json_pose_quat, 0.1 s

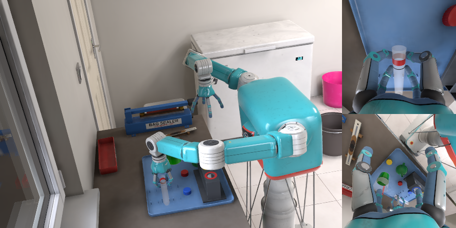R 289 -186 235, 0 0 -100, 0 100 0, 126, tips 0 -73 123, 72 0 123, 0 72 123, -72 0 123. L 555 70 47, -1 -4 -100, -72 -70 3, 34, tips 0 24 122, 24 0 122, 0 -24 122, -24 0 122. Base. Camera 594 1506 1134, -7 -88 -47, -98 14 -11
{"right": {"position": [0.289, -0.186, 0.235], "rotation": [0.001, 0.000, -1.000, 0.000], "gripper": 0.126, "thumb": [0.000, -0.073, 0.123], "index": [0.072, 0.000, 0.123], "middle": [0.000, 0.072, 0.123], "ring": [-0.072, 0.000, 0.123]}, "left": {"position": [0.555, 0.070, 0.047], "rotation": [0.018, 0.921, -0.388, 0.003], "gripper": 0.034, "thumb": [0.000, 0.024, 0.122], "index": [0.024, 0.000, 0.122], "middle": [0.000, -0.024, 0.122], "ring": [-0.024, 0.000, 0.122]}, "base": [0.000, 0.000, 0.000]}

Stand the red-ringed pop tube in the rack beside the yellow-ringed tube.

{"right": {"position": [0.288, -0.186, 0.235]}, "left": {"position": [0.544, 0.078, 0.086], "rotation": [0.086, 0.914, -0.396, 0.019], "gripper": 0.020, "thumb": [0.000, 0.012, 0.117], "index": [0.006, 0.000, 0.114], "middle": [0.000, -0.007, 0.115], "ring": [-0.007, 0.000, 0.114]}}
